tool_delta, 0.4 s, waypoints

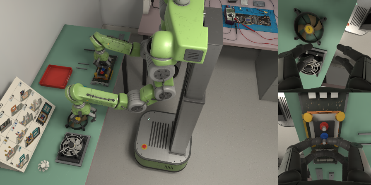R -243 1242 1102, 1 100 7, -98 0 18, 9, tips 19 -13 130, 18 12 130, -18 5 131, -18 -6 130. L -300 1180 659, 0 100 0, 100 0 6, 61, tips 18 38 141, 18 -38 140, -18 -39 140, -18 39 140. Base. Camera 1295, 0 82 58, 100 0 0

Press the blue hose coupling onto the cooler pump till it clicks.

R500498508502497500491t500510495i499485493m500487491r500514492 L501500500500500501499t500500500i500500500m500500500r500500500 B501499500
